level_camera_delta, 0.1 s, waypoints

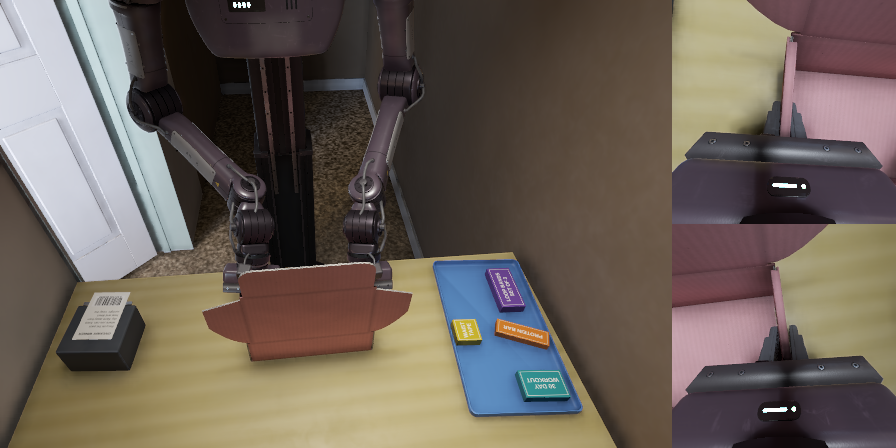R -174 781 521, -7 87 -48, -99 -11 -5, 15. L 72 799 543, 6 89 -46, -99 1 -11, 10. Base. Camera 824, 1 69 72, 100 -1 0

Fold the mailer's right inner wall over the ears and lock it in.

R500507500500501502492 L496515502498501499499 B500500501
